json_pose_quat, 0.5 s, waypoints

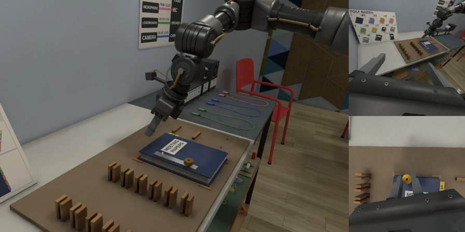R 613 -227 90, 44 -2 -90, -4 -100 0, 22. L 356 377 308, 62 -70 -37, -77 -64 -7, 110. Base. Camera 448 435 419, 14 -91 -38, -98 -19 9
{"right": {"position": [0.613, -0.227, 0.090], "rotation": [0.006, 0.974, -0.020, 0.225], "gripper": 0.022}, "left": {"position": [0.356, 0.377, 0.308], "rotation": [0.214, 0.741, -0.366, 0.521], "gripper": 0.110}, "base": [0.000, 0.000, 0.000]}

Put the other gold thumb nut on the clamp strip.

{"right": {"position": [0.563, -0.174, 0.078], "rotation": [-0.019, 0.971, 0.084, 0.223], "gripper": 0.000}, "left": {"position": [0.357, 0.377, 0.308]}}
